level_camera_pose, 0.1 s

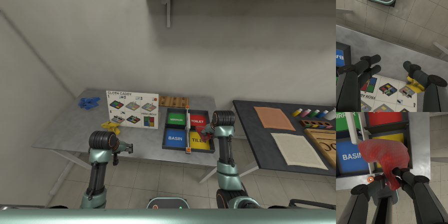R 243 609 343, 3 98 20, 98 0 -17, 3, tips 0 -12 147, 12 7 148, -12 9 148. L -251 623 252, 0 98 21, -98 3 -17, 44, tips 0 31 145, 12 -30 147, -12 -30 146. Base. Head 0 49. Camera 1620, 0 75 66, 100 0 0
R561652336503598520598500483003t500500500i500500500m500500500 L437656313500598521402503483044t500500500i500500500m500500500 B500500500 E500500

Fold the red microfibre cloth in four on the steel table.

R560652335503598520598500482000t500525486i500480490m500480490 B502528498
